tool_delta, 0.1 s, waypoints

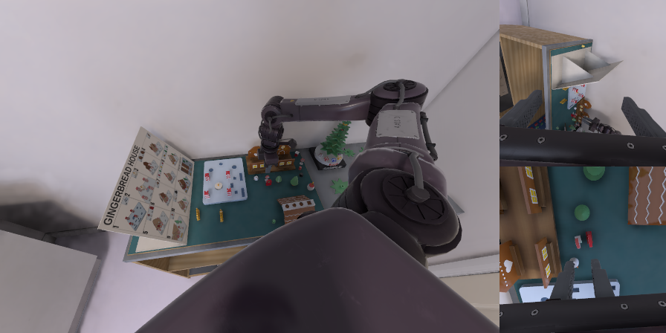R 78 586 450, 0 100 0, 15 0 -99, 23. L -475 350 -179, 4 50 87, -10 -86 50, 110. Base. Head -38 52. Camera 715, 0 79 61, 100 0 0

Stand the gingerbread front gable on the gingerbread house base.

R502498498499500502500 L500500500500499501500 B500501500 E501500
